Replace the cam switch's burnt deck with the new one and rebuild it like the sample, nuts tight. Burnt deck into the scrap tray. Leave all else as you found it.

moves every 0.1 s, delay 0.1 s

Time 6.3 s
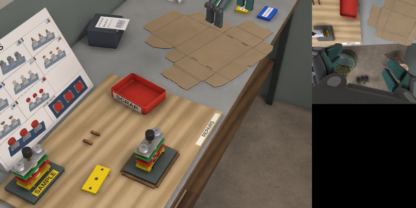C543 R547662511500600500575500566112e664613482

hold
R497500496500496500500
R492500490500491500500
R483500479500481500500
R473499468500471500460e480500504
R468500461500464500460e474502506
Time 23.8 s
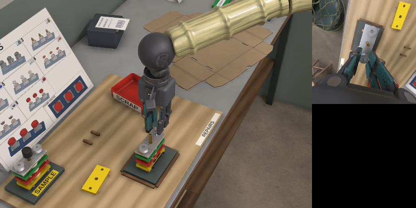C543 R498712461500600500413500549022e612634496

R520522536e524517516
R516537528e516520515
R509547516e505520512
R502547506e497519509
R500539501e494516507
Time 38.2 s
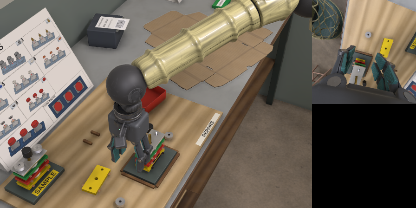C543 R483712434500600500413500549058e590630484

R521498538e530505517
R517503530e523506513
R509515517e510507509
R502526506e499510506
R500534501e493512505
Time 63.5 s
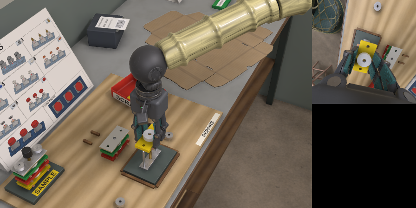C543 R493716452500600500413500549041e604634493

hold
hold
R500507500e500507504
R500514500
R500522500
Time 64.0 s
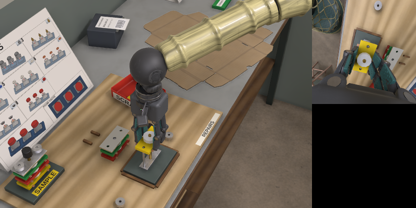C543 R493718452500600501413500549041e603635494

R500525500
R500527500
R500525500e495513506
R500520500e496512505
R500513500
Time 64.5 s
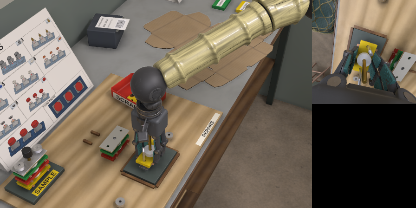C543 R493732452500600500413500549041e600640496

R500506499
R500502499500500500517
hold
hold
hold
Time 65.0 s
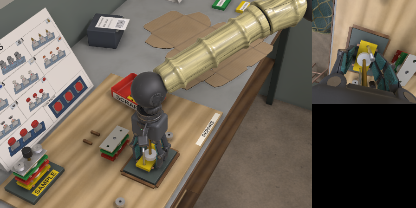C543 R493735452500600500413500549058e599642496

hold
hold
R500493500
R500485500
R500472500
R500461500e509486496
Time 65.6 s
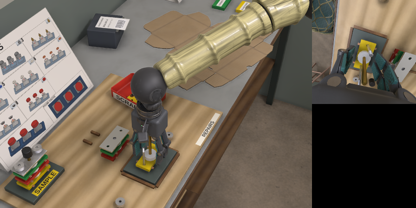C543 R493730452500600500413500549058e600640496

R500455499e510485495
R498457501e507485493
R490468505e499491494
R480481510
R469494517
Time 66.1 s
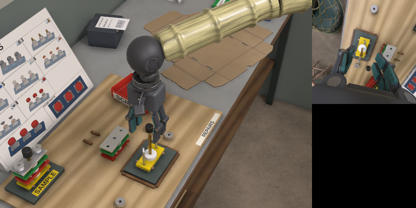C543 R490709454500600500413500549058e603633493

R461502521e472511495
R460513521e469518496
R463524520e470520497
R474534515e477521500
R484537509e485519503
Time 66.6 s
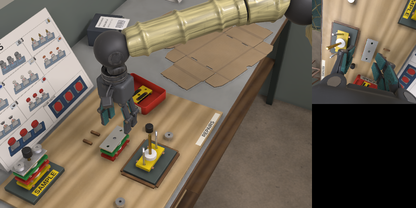C543 R471715465501600500413501549058e588640490

R493531504
R498520501500500501500
R500509499
hold
hold
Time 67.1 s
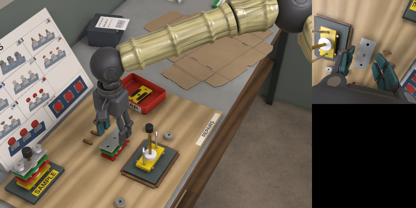C543 R468727466500600500413500549058e584646491

hold
R500506499
R499513499
R499522500e496511503
R499527500e496513504
R500523500e496511503
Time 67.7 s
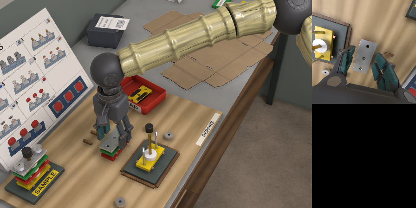C543 R468732466500600500413500549058e582649492

R500514499e498507502
R500507499
hold
hold
R500499500500500500473
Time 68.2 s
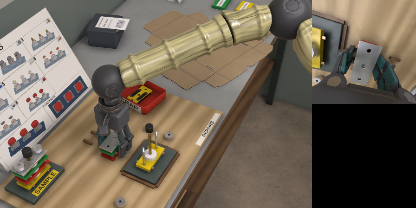C543 R468740466500600500413500549058e581652493

hold
R500500500
hold
hold
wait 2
R500494499
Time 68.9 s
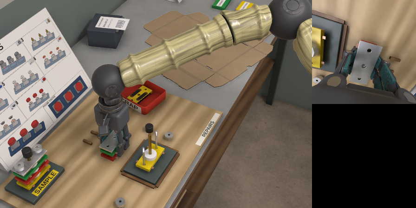C543 R468740466500600500413500549041e581652493

R500486499
R501472499
R502461499e508484497
R506454497e511481497
R511454494e515478496
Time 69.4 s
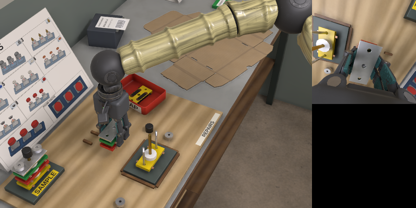C543 R468726466500600500413500549041e583647491

R520458489e520477497
R529464484e526478500
R535474481e529481502
R538483479e530485504
R535493481e526489504
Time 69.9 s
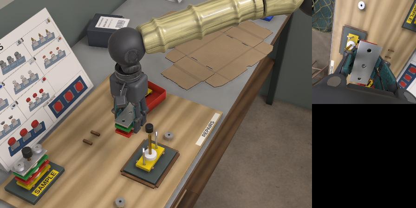C543 R483707458499600500413499549041e596635491

R528500485e520493504
R517507491e510499503
R507510496e502503503
R501507499
hold
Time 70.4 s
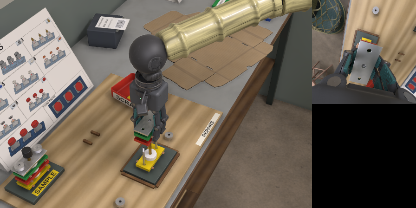C543 R493709452500600500413500549041e605632492

hold
R500500500
R500502500
R500503500
R500504500500501500500
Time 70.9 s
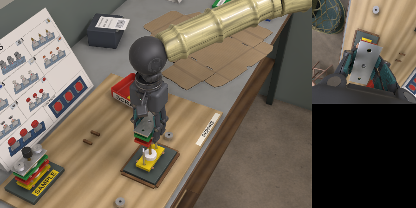C543 R493710452500600500413500549041e605632493

R500504500
R500504500
R500504499
R500504499
R499504500
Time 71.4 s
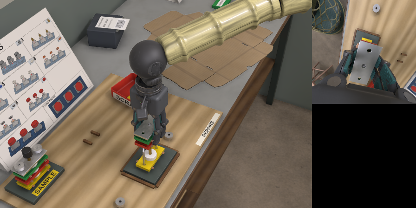C543 R493712452500600500413500550041e604633493

R500504500
R500505499
R500505499
R500504500
R500504500
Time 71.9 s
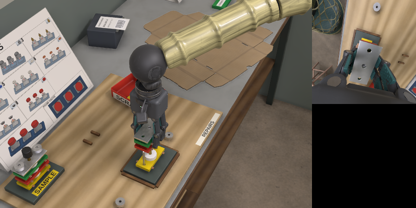C543 R493715452500600500413500550041e604634493

R500504500
R500505499
R500505499e499504502
R500504500e499505502
R500504500
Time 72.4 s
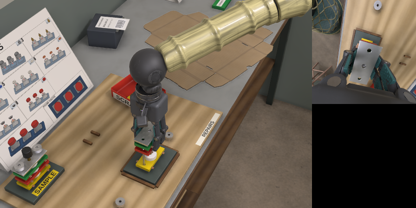C543 R493718452500600500413500550041e603635494

R500504500
R500504499
R500504499
R500504500
R500502500
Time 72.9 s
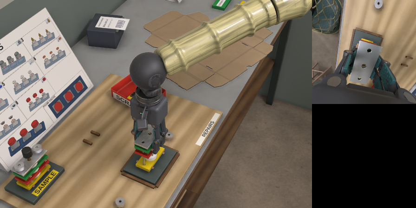C543 R493721452500600500413500550041e603636494

hold
hold
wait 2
R500504500
R500509500
R500513500
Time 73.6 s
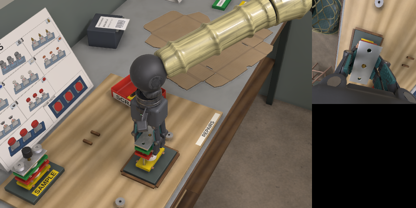C543 R493723452500600500413500550041e602637494

R500515499e496508503
R500513499e497507503
R500508500e498504502
R500503500
R500502500501500500517
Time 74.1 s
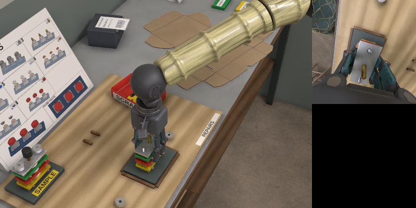C543 R493729452500600500413500550041e601640496

R500501500
R500501500500500500500
hold
hold
hold
R500492499
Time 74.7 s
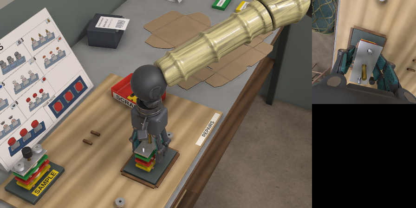C543 R493729452500600500413500550058e601640496

R500483499
R500472499e506491497
R500466499e507489496
R497472495e501489493
R493483486500500500480e493491491
